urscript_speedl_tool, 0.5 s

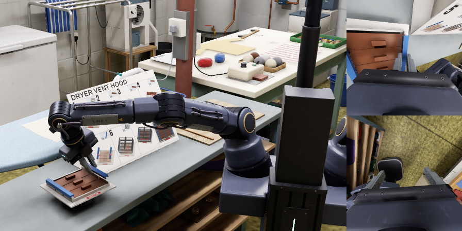R 790 575 1813, 0 100 0, 99 0 -17, 110. L -247 742 1362, 30 90 31, 63 -43 65, 12. Base. Camera 1690, 1 38 92, 100 -2 0

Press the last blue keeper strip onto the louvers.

speedl(in_tool([0.000, 0.000, 0.000, 0.00, 0.00, 0.00]), a=5) # right
rq_move(0) # right
speedl(in_tool([0.001, -0.004, 0.007, 0.00, 0.00, 0.00]), a=5) # left
rq_move(255) # left
set_base([0.000, 0.000, 0.000])
